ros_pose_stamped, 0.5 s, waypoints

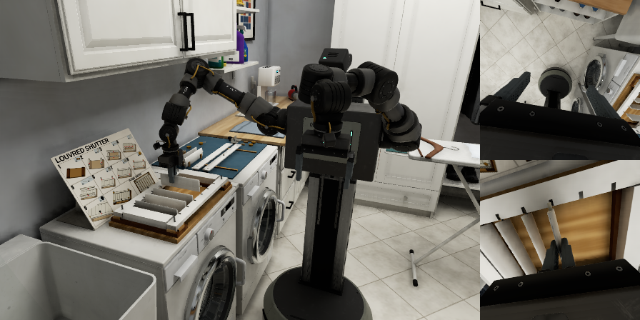R 340 -597 101, 0 0 -100, -100 -3 0, 8. L 605 59 336, 0 0 -100, 0 -100 0, 110. Base. Camera 1396 181 692, -85 -38 -37, -41 91 0
right_pose: {position: {x: 0.3403, y: -0.5975, z: 0.1012}, orientation: {x: -0.716, y: 0.698, z: -0.001, w: 0.003}}
right_gripper: {position: 0.0076}
left_pose: {position: {x: 0.6050, y: 0.0591, z: 0.3358}, orientation: {x: -1.000, y: 0.000, z: 0.000, w: 0.000}}
left_gripper: {position: 0.1100}
base: {forward: 0.0000, left: 0.0000, turn_left: 0.000}

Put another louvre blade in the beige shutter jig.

right_pose: {position: {x: 0.3405, y: -0.5971, z: 0.0898}, orientation: {x: -0.716, y: 0.698, z: 0.000, w: 0.002}}
right_gripper: {position: 0.0000}
left_pose: {position: {x: 0.6051, y: 0.0594, z: 0.3357}, orientation: {x: -1.000, y: 0.000, z: 0.000, w: 0.000}}
base: {forward: 0.0000, left: 0.0001, turn_left: -0.001}
